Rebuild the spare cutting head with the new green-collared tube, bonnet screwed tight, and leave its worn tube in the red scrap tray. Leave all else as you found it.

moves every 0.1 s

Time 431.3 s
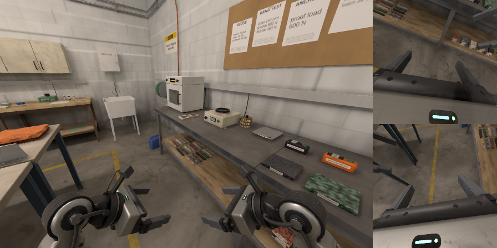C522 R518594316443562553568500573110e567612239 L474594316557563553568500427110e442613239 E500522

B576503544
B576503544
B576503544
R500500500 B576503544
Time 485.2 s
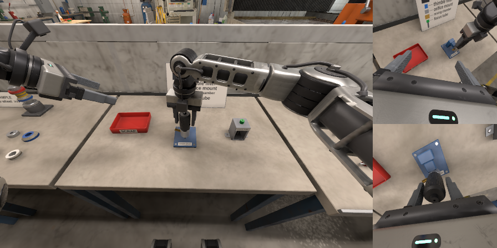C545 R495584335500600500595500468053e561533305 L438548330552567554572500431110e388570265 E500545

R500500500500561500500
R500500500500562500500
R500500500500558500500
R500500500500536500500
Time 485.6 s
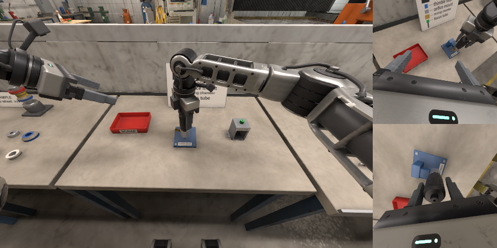C545 R495584335500600500536500407053e561533305 L438548330552567554572500431110e388570265 E500545

R500500500500510500460
R500500500500477500460
R500500499500452500460
R500500499500441500500
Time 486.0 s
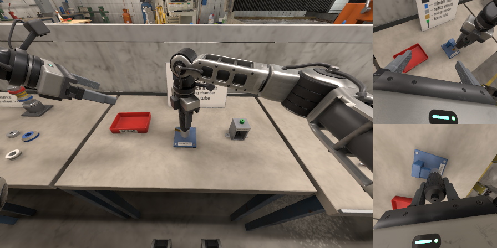C545 R495584335500600500547500412042e561533305 L438548330552567554572500431110e388570265 E500545

R500500499500438500500
R500500499500438500500
R500500499500438500500
R500500499500438500500
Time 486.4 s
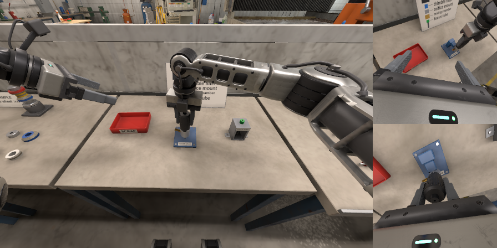C545 R495584335500600500600500492042e561533305 L438548330552567554572500431110e388570265 E500545

R500500499500438500500
R500500499500438500500
R500500499500438500500
R500500499500438500500
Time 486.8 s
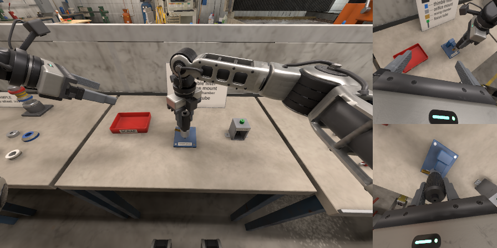C545 R495584335500600500568500573042e561532305 L438548330552567554572500431110e388570265 E500545

R500500499500438500500
R501500499500438500500
R501500499500438500500
R501500499500438500500
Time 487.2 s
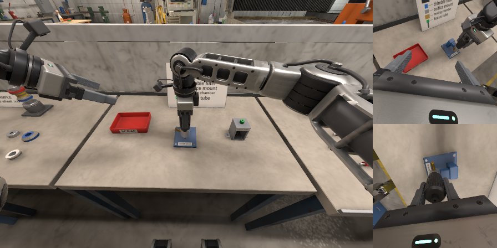C545 R495584335500600500484500599042e561532305 L438548330552567554572500431110e388570265 E500545

R500500499500438500500
R500500500500438500500
R500500500500438500500
R500500500500439500500
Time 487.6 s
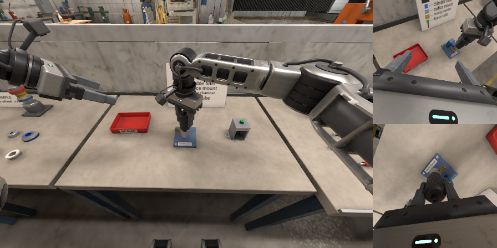C545 R495584335500600500413500549042e561531305 L438548330552567554572500431110e388570265 E500545

R500500500500439500500
R500500500500438500500
R500500500500438500500
R500500500500438500500
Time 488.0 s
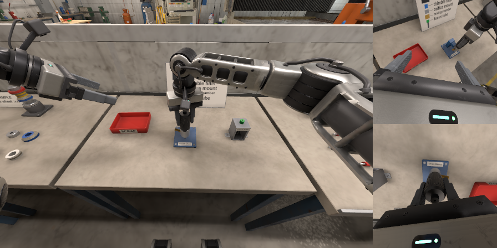C545 R495584335500600500404500473042e561531305 L438548330552567554572500431110e388570265 E500545

R500500500500443500500
R500500500500463500500
hold
hold
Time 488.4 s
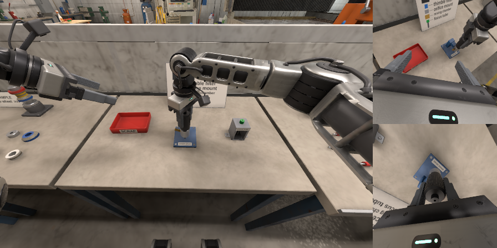C545 R495583335500600500441500419042e561531305 L438548330552567554572500431110e388570265 E500545

hold
R500500499500525500511
R500500499500550500500
R500500500500561500500
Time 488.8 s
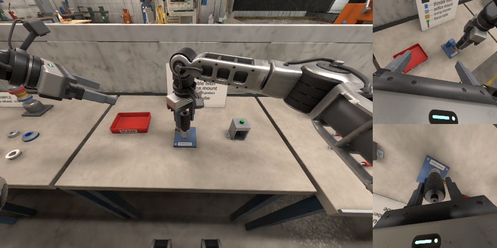C545 R495583334500600500417500444053e561531305 L438548330552567554572500431110e388570265 E500545

R500500501500561500500
R500500500500562500500
R500500500500562500500
R500500500500561500500
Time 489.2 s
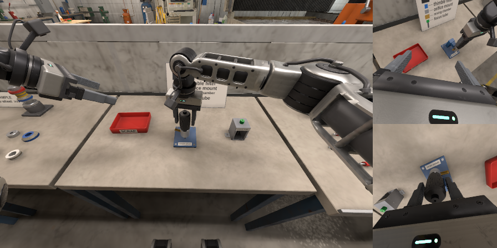C545 R495583335500600500405500531053e561531305 L438548330552567554572500431110e388570265 E500545

R500500500500561500500
R500500500500562500500
R500500500500562500500
R500500500500562500500
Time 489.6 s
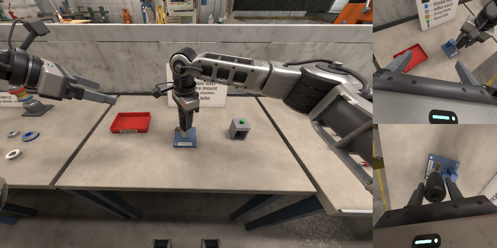C545 R495583335500600500454500589053e561532305 L438548330552567554572500431110e388570265 E500545

R500500500500561500500
R500500500500561500500
R500500500500562500500
R500501500500562500500
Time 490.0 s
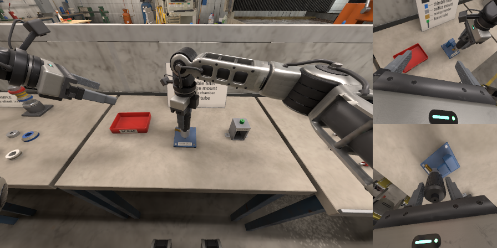C545 R495583335500600500551500586053e561532305 L438548330552567554572500431110e388570265 E500545

R500501500500561500500
R500500500500561500500
R500499500500562500500
R500500500500562500500
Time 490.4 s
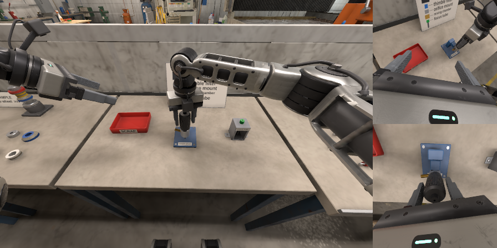C545 R495584335500600500597500524053e561532305 L438548330552567554572500431110e388570265 E500545

R500500500500562499500
R500500500500562499500
R500500500500561500500
R500500500500561500500
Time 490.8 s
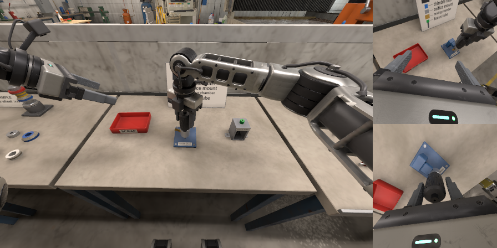C545 R495584335500600500572500431053e561533305 L438548330552567554572500431110e388570265 E500545

R500500500500558500500
R500500500500537500500
R500500500500510500460
R500500500500477500460
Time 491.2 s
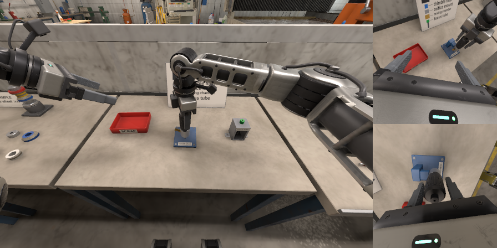C545 R495584335500600500526500404045e561533305 L438548330552567554572500431110e388570265 E500545

R500500500500452500460
R500500499500440500490
R500500499500438500490
R500500499500438500490
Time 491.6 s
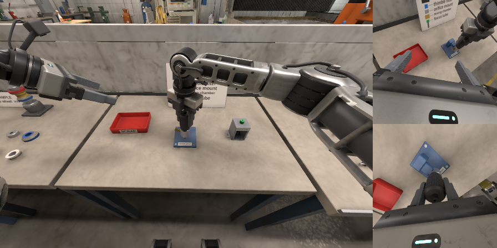C545 R495583335500600500587500450042e561533305 L438548330552567554572500431110e388570265 E500545

R500500499500438500500
R500500499500439500500
R500500499500439500500
R500500499500438500500
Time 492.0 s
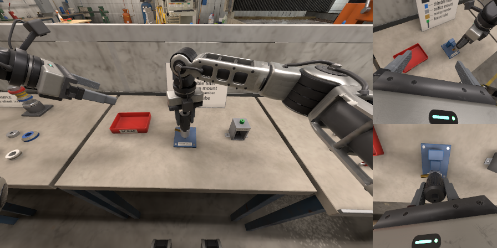C545 R495583335500600500593500536042e561532305 L438548330552567554572500431110e388570265 E500545

R500500499500438500500
R500500499500438500500
R500500499500438500500
R500500499500438500500
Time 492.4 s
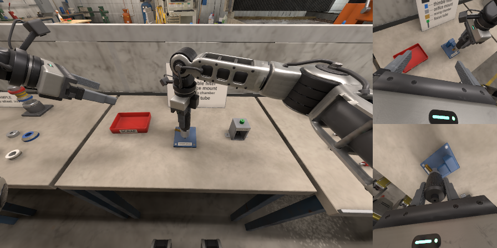C545 R495583335500600500529500596042e561532305 L438548330552567554572500431110e388570265 E500545

R500500499500438500500
R500500499500438500500
R500500499500438500500
R500500499500439500500
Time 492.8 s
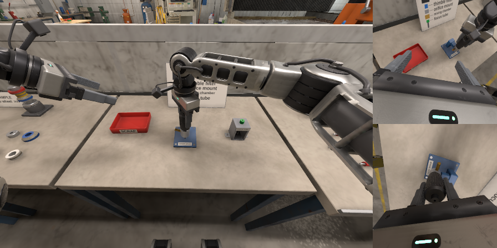C545 R495583335500600500443500582042e561531305 L438548330552567554572500431110e388570265 E500545

R500500500500439500500
R500500500500438500500
R500500500500438500500
R500500500500438500500
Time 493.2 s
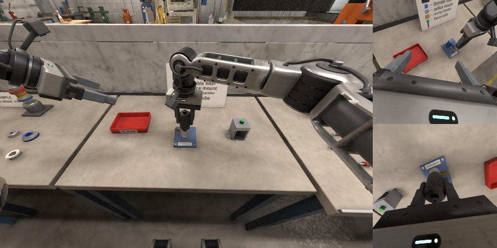C545 R495583335500600500402500518042e561531305 L438548330552567554572500431110e388570265 E500545

R500500500500442500500
R500500500500463500500
R500500500500486500500
hold
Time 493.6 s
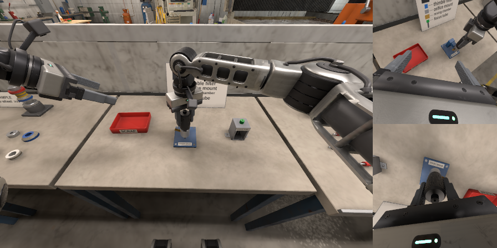C545 R495583335500600500412500453042e561531305 L438548330552567554572500431110e388570265 E500545

hold
R500500500500525500511
R500500500500550500500
R500500500500561500500
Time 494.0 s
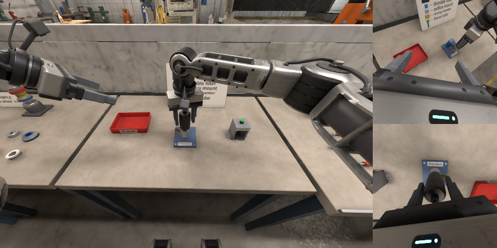C545 R495583335500600500401500486053e561531305 L438548330552567554572500431110e388570265 E500545

R500500500500562500500
R500500500500562500500
R500500500500561500500
R500500500500561500500
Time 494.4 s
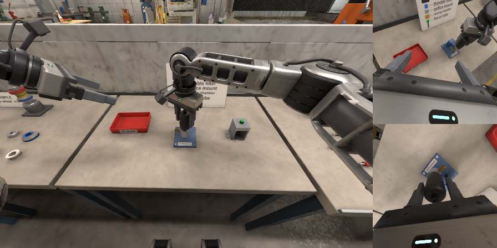C545 R495583335500600500420500560053e561531305 L438548330552567554572500431110e388570265 E500545

R500500500500562500500
R500500500500562500500
R500500500500562500500
R500500499500561500500
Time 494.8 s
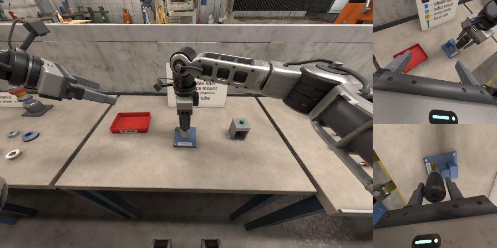C545 R495583335500600500509500600053e561532305 L438548330552567554572500431110e388570265 E500545

R500500499500561500500
R500500500500562500500
R500500500500562500500
R500500500500562500500
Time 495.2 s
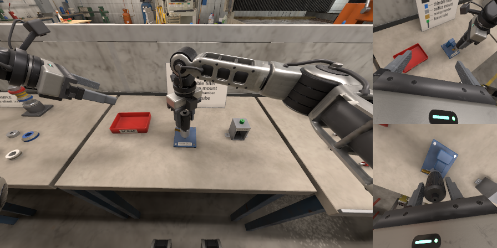C545 R495583335500600500577500564053e561532305 L438548330552567554572500431110e388570265 E500545

R500500500500561500500
R500500500500561500500
R500500500500562500500
R500500500500562500500
